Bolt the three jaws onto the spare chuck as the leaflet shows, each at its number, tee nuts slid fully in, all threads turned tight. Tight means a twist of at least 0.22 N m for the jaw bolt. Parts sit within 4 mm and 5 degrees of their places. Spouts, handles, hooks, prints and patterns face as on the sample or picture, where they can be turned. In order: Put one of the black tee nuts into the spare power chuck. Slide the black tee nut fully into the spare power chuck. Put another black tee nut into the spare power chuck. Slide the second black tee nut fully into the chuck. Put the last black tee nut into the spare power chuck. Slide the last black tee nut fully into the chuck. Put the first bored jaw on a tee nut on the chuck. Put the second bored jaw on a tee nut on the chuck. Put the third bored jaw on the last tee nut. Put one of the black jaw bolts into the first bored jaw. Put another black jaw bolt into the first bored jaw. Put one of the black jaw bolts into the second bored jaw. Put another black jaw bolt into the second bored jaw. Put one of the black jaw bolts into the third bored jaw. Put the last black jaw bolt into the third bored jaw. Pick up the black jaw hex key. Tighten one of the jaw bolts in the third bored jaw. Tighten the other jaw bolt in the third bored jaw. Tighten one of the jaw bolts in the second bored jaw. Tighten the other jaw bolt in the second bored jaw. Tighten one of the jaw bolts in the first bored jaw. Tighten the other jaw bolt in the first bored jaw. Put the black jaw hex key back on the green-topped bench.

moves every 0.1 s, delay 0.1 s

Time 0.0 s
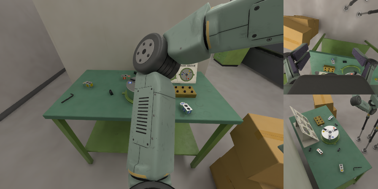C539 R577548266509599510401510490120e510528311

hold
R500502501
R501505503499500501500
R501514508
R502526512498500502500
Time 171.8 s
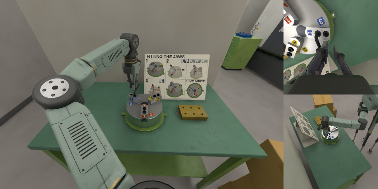C539 R488594379500600499413501549017e446550301

R506500501501497500500
hold
hold
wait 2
R500495499500500500507
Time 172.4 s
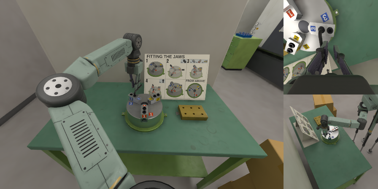C539 R490594380500600500411500546017e448549302

R500490499
R501486499
R503486498
R507491495500498500500
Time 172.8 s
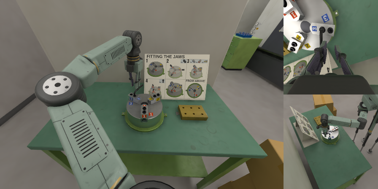C539 R490590379501600500411501546024e449547301

R510497492500497500500
R511501491500497500500
R510504492500497500500
R506508495
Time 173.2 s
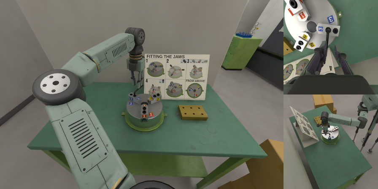C539 R494588377500600500410500543024e449546301

R502512499
R500512500
R499510500
R499505500
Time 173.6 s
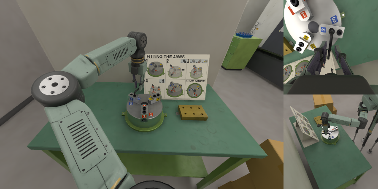C539 R496593375500600500409500542024e447548300

R500502500
hold
R500500500500500500476
hold
hold
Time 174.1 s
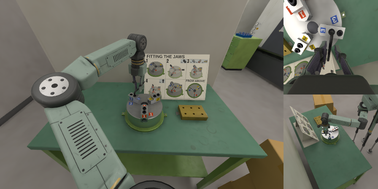C539 R495594375500600500409500542021e447548300

hold
hold
hold
hold
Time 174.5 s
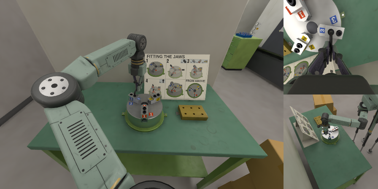C539 R495594375500600500409500542007e447548300

hold
hold
hold
R504500499500505500500
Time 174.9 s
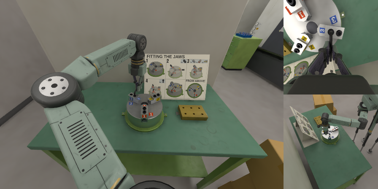C539 R495594375500600500409500542007e447548300

R506500497500512500500
R509500494500524500500
R511500492499534499500
R512500488499541499500
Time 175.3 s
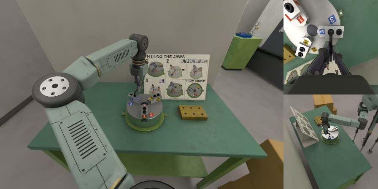C539 R497594374499600501423499564007e447549301

R511500486499546499500
R508500484499547499500
R506500484499547499500
R502500483499546499500
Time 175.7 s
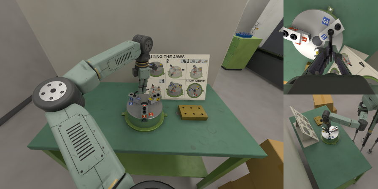C539 R501594368499600500480499598007e444553300

R500499483499547499500e490508494
R497499484499548499500e490499489
R494500485499547499500e490500489
R491500486500548500500e489502488
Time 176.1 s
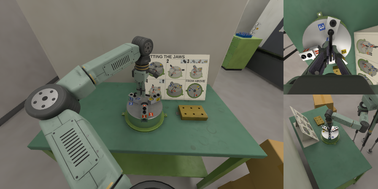C539 R500594361500600500539500592007e441555297

R489500488500548500500e490499487
R489500491499544500500e492501490
R489500494500539500500e494499491
R491500497500532501500e496494491
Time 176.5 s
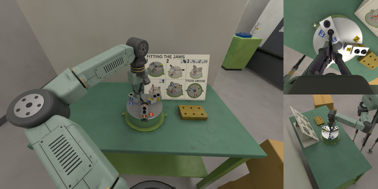C539 R495594356500600500591500542007e435555291

R493500498500526501500e497496494
R496500499501519501500
R498501500501513501500
hold
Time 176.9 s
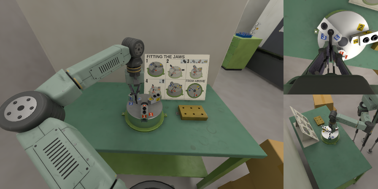C539 R492594355500600499599500514007e434555289

R501501500502505500500
hold
R501500500501504500500
hold
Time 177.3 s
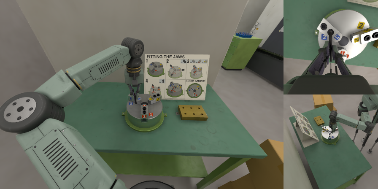C539 R492594355500600499599500511007e434555289

R501500500501502500500
R502500500501498500500
R502500500501495500500
R502498500501496500500
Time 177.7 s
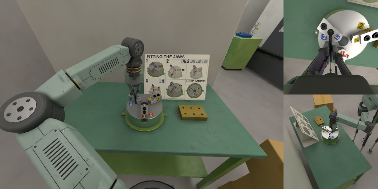C539 R492594355500600499599500513007e434555289

R501496500
R501493500
R501491500500500500500
R500493500
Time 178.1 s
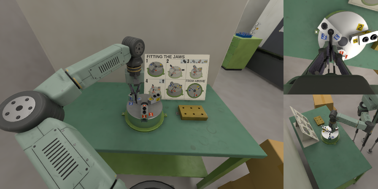C539 R492593355500600500599500516007e434554289

hold
hold
R500500500
R501499500
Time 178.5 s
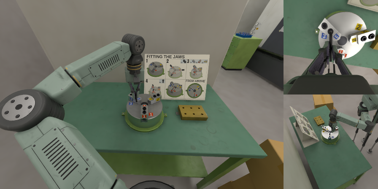C539 R492591355500600500599500516007e435553289

R505498500499499500500
R510496500498498500500
R521495501497496501500
R531494501495493501500
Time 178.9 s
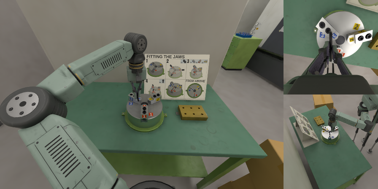C539 R495590355500600498598501519007e436552291

R540496501494491502500
R546498501493490502500
R545499501494491501500
R539499501495492501500
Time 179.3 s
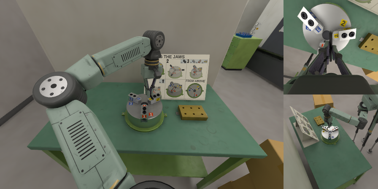C539 R515588355498599487594506532007e451547304

R527500501496494501500
R517500500497496500500
R507500500
R502499500500500500500
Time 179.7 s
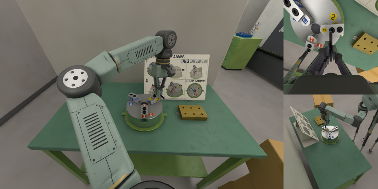C539 R524588355498598483592509538007e458547308

hold
R500500500
hold
hold
R499502500
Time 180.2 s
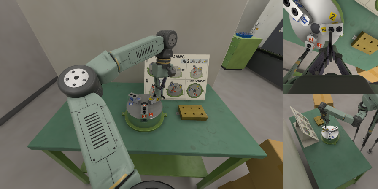C539 R524588356498599483592509538007e458547309

R499503500
R499503500
R499503500
R500503501e500498499
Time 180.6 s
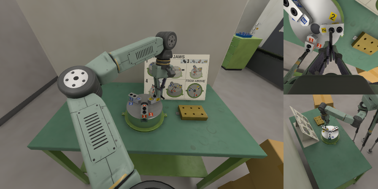C539 R524589355498599483592509538007e458547309

R500503501
R500503501501500500500
R500503501504499499500
R501505500508496498500
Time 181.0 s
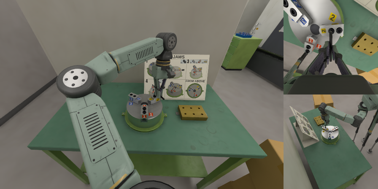C539 R524590356497599485592508538007e458547308

R501506497511495498500
R498503496510503499500
R495502496506512499500
R497501498503506500500
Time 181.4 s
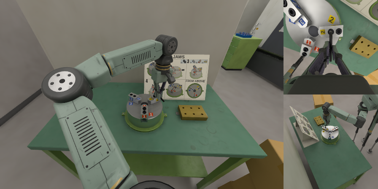C539 R523592355500600499593501537007e452546304

R501501500500496500500
R502500500500494500500
hold
hold
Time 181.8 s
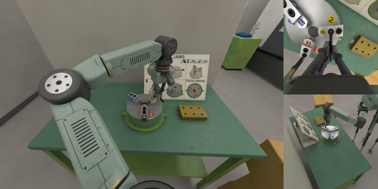C539 R523592354501600500592499539007e451546303

hold
R500501500
R500503500
hold
hold
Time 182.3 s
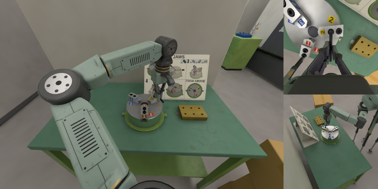C539 R523593354501600500592499539007e450547303

hold
R500501500499500501510
hold
R500500500500500500500
hold
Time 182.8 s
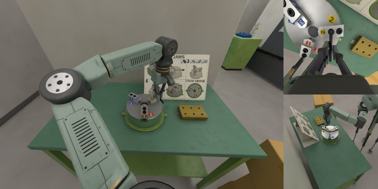C539 R523593354500600500592501539013e451547303

R500497500
R500494500
R502490499
R503488498
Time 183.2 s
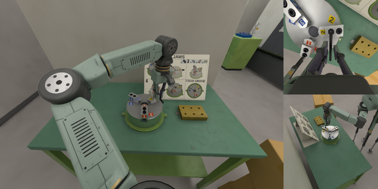C539 R523592354500600500592500539017e451546303

R507490500500498500500
R513493503500494500500
R517498508500490500500
R517501512500487500500e516505515
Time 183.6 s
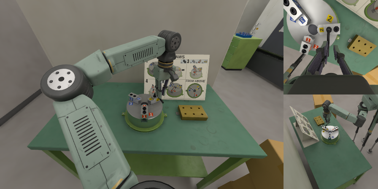C539 R528587355500600500590500544017e456543305

R513506513500485500500e513511515
R508511509500484500500
R503513504500484500500
R500513500500484500500
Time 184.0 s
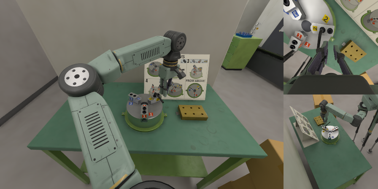C539 R532590359500600499578500563017e460546309

R498510497501484500500
R496505492501484500500e491501495
R489501486500485500500e484509494
R479500481500485499500e476509487
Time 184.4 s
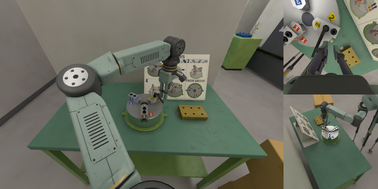C539 R531594357500600500561500580017e456547307

R468501482500484500500
R459500491499484500500
R455500505499484500500
R459500521499485500500
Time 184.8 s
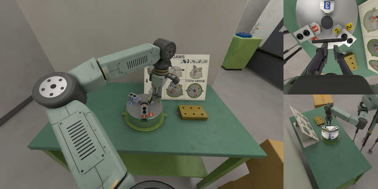C539 R516594352500600500540500592017e444549298

R471500534500485500500
R486500544500484500500
R504500546500484501500
R521500542500484501500
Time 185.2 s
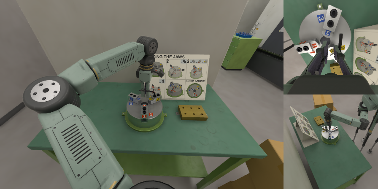C539 R506594367501600499517501598017e449549303

R536500530501485501500
R545500514501485501500
R547500497501484500500
R544499480501484500500
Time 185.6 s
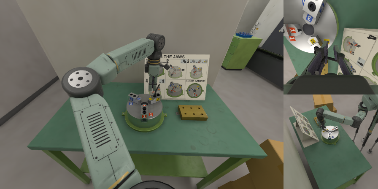C539 R521594377500600499494501600017e463548312

R531500466501485500500e499499499
R515500457501485500500e485501492
R497500455500484500500e475497482
R480499458500484500500e468496475
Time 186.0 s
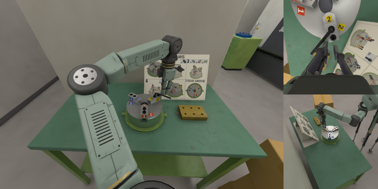C539 R532594362500600501471499596017e458546308

R467499469499484499500e464508476
R456500484499484499500e465513477
R454501502499485500500
R458500519499485500500
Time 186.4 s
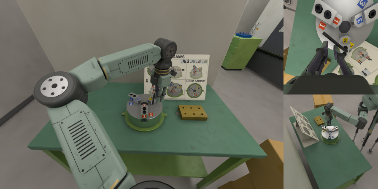C539 R517594352500600501449499586017e444549298

R469500533499484500500
R483500543500484500500
R500500546500484501500
R519500542500485501500
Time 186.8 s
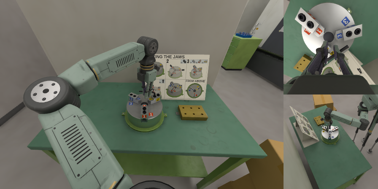C539 R506594366501600500430501572017e448550302

R534500532501485501500
R544500518501484501500
R546499500501484500500
R543499482501485500500
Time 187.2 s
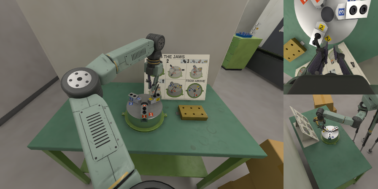C539 R521594377500600499415500553017e463548312

R533500467501485500500
R519500457500484500500e487502493
R500500455500484499500e475505487
R482500458500484499500e467499477
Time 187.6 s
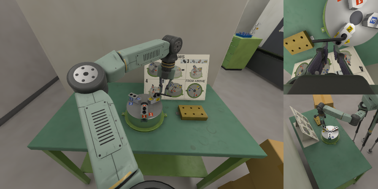C539 R532594365499600500406499535017e462546311

R467499467500484500500e465495470
R458499481499485500500
R453501499499484500500
R455500516499484500500
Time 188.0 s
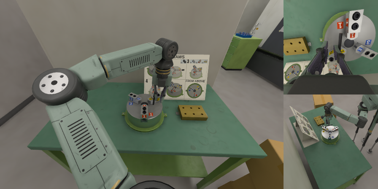C539 R521594352500600501401500512017e448545299

R467500531499485500500
R481500542499485500500
R498501546500484500500
R516501544500484501500
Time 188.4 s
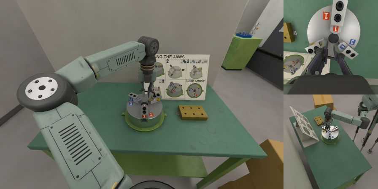C539 R506594366501600500401501486017e448546300

R532500534501484501500
R543499520501484501500
R547499503501484500500e528498517
R546500485501484500500e516504512
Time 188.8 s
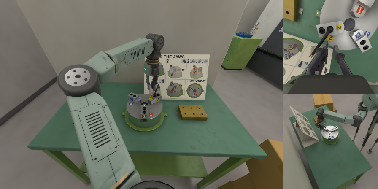C539 R517594377500600499406500466017e460546309

R535500469501485500500e501502502
R521500458501485500500e489503495
R502499455500484500500e477505488
R485500456500484500500e468502479
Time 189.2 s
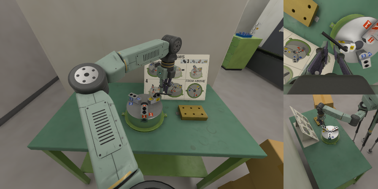C539 R532594366500600501416500445017e462547311

R469500466500484500500
R458500478499484500500
R454499495498484499500
R457500512499484499500
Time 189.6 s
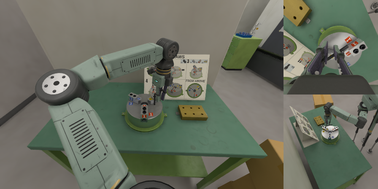C539 R521594352499600501432501427017e448546300

R466500521499484500500
R477500524499484501500
R489500521500486501500
R495501516500488501500
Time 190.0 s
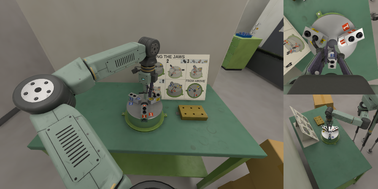C539 R506594360500600500454500411017e444546296

R498500509501493500500
R499500503501497500500
hold
hold
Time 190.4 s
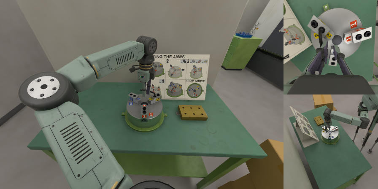C539 R505594363500600500462500407017e445546297

hold
hold
hold
R500495500500500500507
R500490500
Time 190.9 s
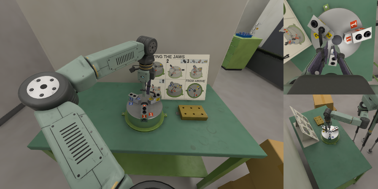C539 R505594363500600500462500407017e445546297

R501486501
R502487503
R505491507499499500500
R508496511
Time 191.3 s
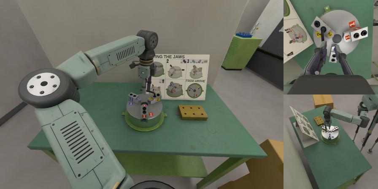C539 R506588365500600500463500407024e448543298

R508501512500499500500
R507505510
R504509505500499500500
R501512502
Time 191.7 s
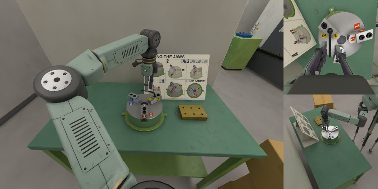C539 R509589368500600500464500407024e451544301

R499512500
R500510500
R500505500
hold
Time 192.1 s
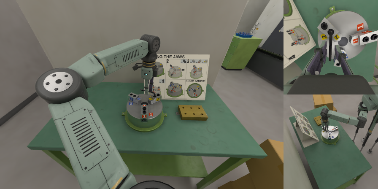C539 R509594369500600500464499407024e450546302

hold
R500500500500500500476
hold
hold
hold
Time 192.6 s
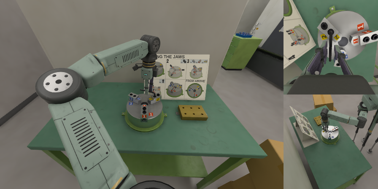C539 R509594369500600500464500407014e450546302

hold
hold
hold
hold
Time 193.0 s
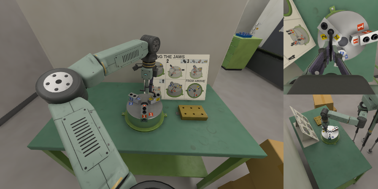C539 R509594369500600500464499407007e450546302

hold
hold
R501499502500506500500
R502499505500514500500
R505500508500526500500
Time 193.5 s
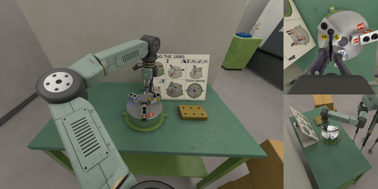C539 R509594369500600500461499408007e450546302

R509500510501536499500
R512500512501544499500
R515500511500548500500
R517500508500550500500
